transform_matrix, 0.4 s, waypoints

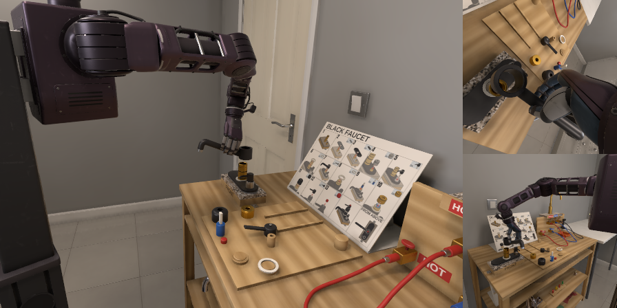R 510 -23 179, -4 40 -92, -45 -82 -34, 15, tips 14 26 104, 19 54 105, 4 53 105, -10 52 102, -22 52 92. Base. Camera -127 -720 474, 64 70 -31, 74 -67 3
matrix: 0.891 -0.453 -0.040 0.510 -0.401 -0.824 0.399 -0.023 -0.214 -0.340 -0.916 0.179; gripper: 0.015; thumb: 0.014 0.026 0.104; index: 0.019 0.054 0.105; middle: 0.004 0.053 0.105; ring: -0.010 0.052 0.102; little: -0.022 0.052 0.092
base: 0.000 0.000 0.000

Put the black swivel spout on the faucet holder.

matrix: 0.891 -0.452 -0.037 0.512 -0.401 -0.823 0.402 -0.011 -0.212 -0.343 -0.915 0.163; gripper: 0.000; thumb: 0.016 0.055 0.091; index: 0.017 0.037 0.099; middle: 0.004 0.045 0.102; ring: -0.010 0.048 0.100; little: -0.022 0.051 0.092
